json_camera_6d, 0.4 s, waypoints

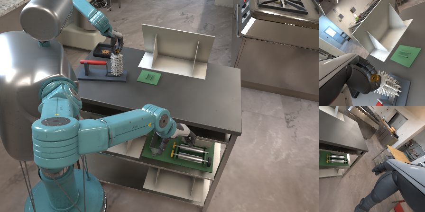R 55 143 923, -9 75 66, 88 -25 40, 96, tips 15 -12 123, 21 106 124, 4 106 125. L -232 -299 1419, -9 75 65, -49 54 -69, 18, tips 15 -31 124, 24 -64 125, 6 -63 124. Base. Camera 904, 9 -75 -66
{"right": {"position": [0.055, 0.143, 0.923], "rotation": [-0.465, -0.614, 0.638, 0.881, -0.249, 0.402], "gripper": 0.096, "thumb": [0.015, -0.012, 0.123], "index": [0.021, 0.106, 0.124], "middle": [0.004, 0.106, 0.125]}, "left": {"position": [-0.232, -0.299, 1.419], "rotation": [0.867, 0.382, -0.321, -0.490, 0.538, -0.686], "gripper": 0.018, "thumb": [0.015, -0.031, 0.124], "index": [0.024, -0.064, 0.125], "middle": [0.006, -0.063, 0.124]}, "base": [0.000, 0.000, 0.000]}

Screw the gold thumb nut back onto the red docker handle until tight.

{"right": {"position": [0.055, 0.143, 0.923], "rotation": [-0.465, -0.612, 0.639, 0.881, -0.249, 0.402], "gripper": 0.096, "thumb": [0.015, -0.012, 0.123], "index": [0.021, 0.106, 0.124], "middle": [0.004, 0.106, 0.125]}, "left": {"position": [-0.232, -0.301, 1.420], "rotation": [0.205, 0.659, -0.724, -0.975, 0.068, -0.214], "gripper": 0.003, "thumb": [0.016, -0.041, 0.121], "index": [0.023, -0.058, 0.123], "middle": [0.006, -0.059, 0.123]}, "base": [0.000, 0.000, 0.000]}
